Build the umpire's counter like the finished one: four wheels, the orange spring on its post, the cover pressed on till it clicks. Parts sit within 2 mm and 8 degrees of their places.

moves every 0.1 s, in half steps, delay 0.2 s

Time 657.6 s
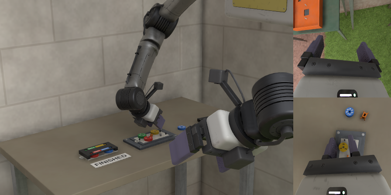C517 R510632611548567556576500435033e515546639 L522580420442565550581537545094e616582430

R549486528500534500500
R549492528500536500500
R549496528499538502500
R547500527499536502500
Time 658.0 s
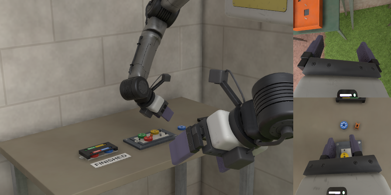C517 R519627616559567545561500421040e518537646 L522580420442565550581537545094e616582430

R543504525500534500500
R537510519500530500500
R534512518500524500500
R527516517500520500500
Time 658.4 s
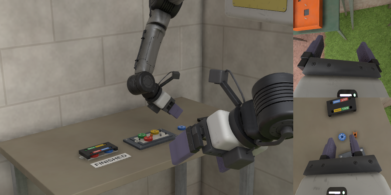C517 R528627622567568529539501408040e521530651 L522580420442565550581537545094e616582430

R523518512498518499500
R516520508498512499500
R509518505500506500500
R504512502
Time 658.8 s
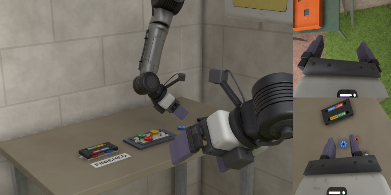C517 R534630625571568518524500403040e523528653 L522580420442565550581537545094e616582430

hold
hold
R500500500
hold
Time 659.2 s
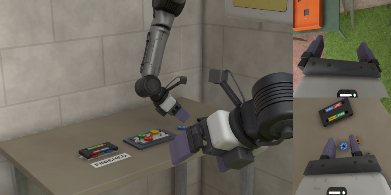C517 R535632626572568516521500402040e524530652 L522580420442565550581537545094e616582430

R500506500
R499516502
R499526502
R500528500
R500526500
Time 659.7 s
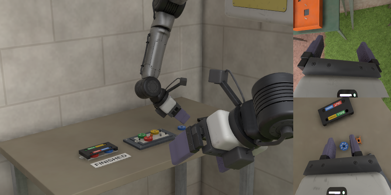C517 R535635626572568516521500402040e524532651 L522580420442565550581537545094e616582430

R500518500499500502500
R500512500
hold
hold
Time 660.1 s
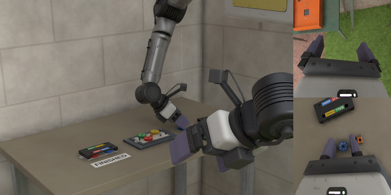C517 R535639626571568515521500402040e525536650 L522580420442565550581537545094e616582430

hold
R500500500500500500484
hold
hold
hold
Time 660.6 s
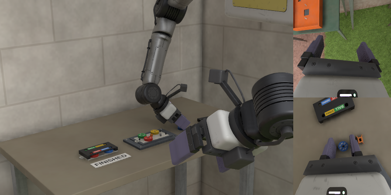C517 R535640626571568515521500402038e525536650 L522580420442565550581537545094e616582430

hold
hold
R500502500500500500494
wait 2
R500488500500500500492
R500476500500498500500
R496470500500490500500
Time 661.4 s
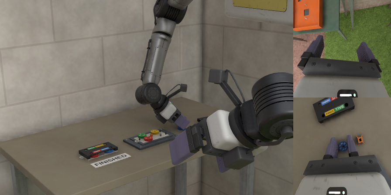C517 R535640626571568515521500402028e525536650 L522580420442565550581537545094e616582430

R495474497500480500500
R492480494500472500500
R490484493500466500500
R489486492501462498500
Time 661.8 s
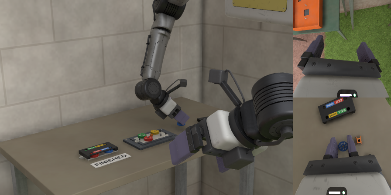C517 R535634626570568520528500404028e524532651 L522580420442565550581537545094e616582430

R489488492501460498500
R489490492500460500500
R489490492500460500500
R487492491500462500500
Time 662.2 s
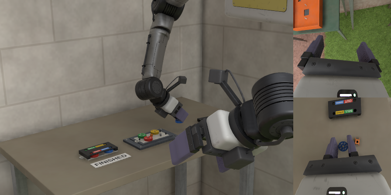C517 R532631624561568540555500416028e522534650 L522580420442565550581537545094e616582430

R487494491500460500500
R486494493500460500500
R487494491500460500500
R487496491500462500500
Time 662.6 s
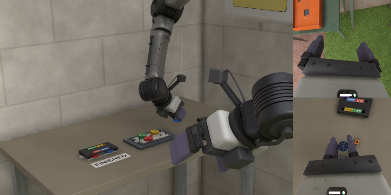C517 R530630622550568554573500432028e522536648 L522580420442565550581537545094e616582430

R487496491500460500500
R487496491500460500500
R487496491500460500500
R485498490500460500500
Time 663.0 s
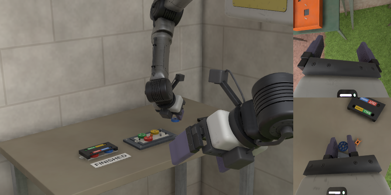C517 R527629620530568566591500459028e521539646 L522580420442565550581537545094e616582430

R485498490500460500500
R486498488500462500500
R486498488500462500500
R486498488500460500500
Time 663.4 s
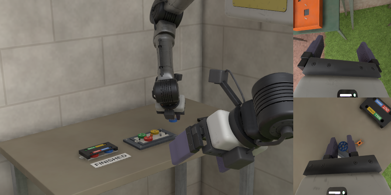C517 R524628618513568572598500482028e521541645 L522580420442565550581537545094e616582430

R486498488500460500500
R486498488500460500500
R484500487500460500500
R486500488500460500500
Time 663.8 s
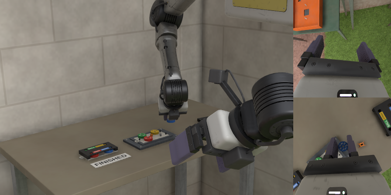C517 R521628616490568572599500514028e520543644 L522580420442565550581537545094e616582430

R486500488500460500500
R487500486499460502500
R487500486499462502500e492498498
R487500486500462500500
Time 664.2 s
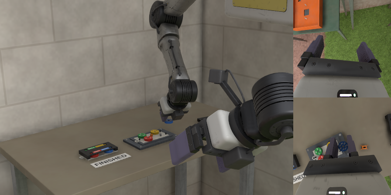C517 R518628613473568568592499538028e520543643 L522580420442565550581537545094e616582430

R484502487500460500500
R487502486500460500500
R487502486500460500500
R488502485500460500500
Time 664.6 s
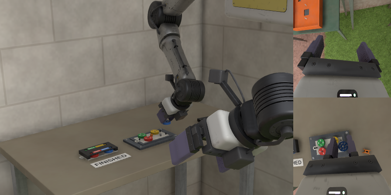C517 R515628610455568557578500562028e519543643 L522580420442565550581537545094e616582430

R488504485500460500500
R488506485500460500500
R487506486500462500500
R487506486500462500500
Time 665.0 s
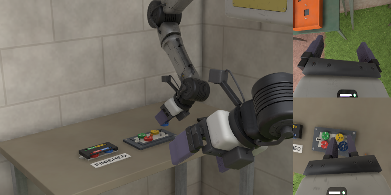C517 R513628607440568542558500582028e519541644 L522580420442565550581537545094e616582430

R490506485500464500500
R493508487500468500500
R492508489500474500500
R493510492500478500500
